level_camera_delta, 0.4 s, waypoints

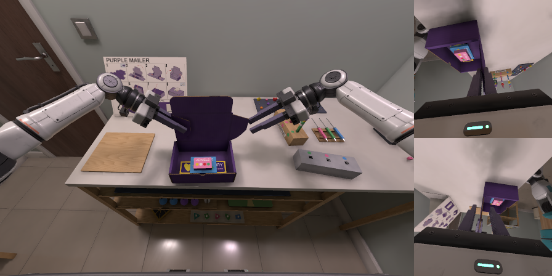R 171 382 408, -77 64 0, 0 0 -100, 40. L -91 391 403, 76 65 0, 0 0 100, 9. Base. Head 0 48. Camera 1327, 0 74 67, 100 0 0

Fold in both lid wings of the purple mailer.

R495512534500500500497 L500500500500500500491 E499500
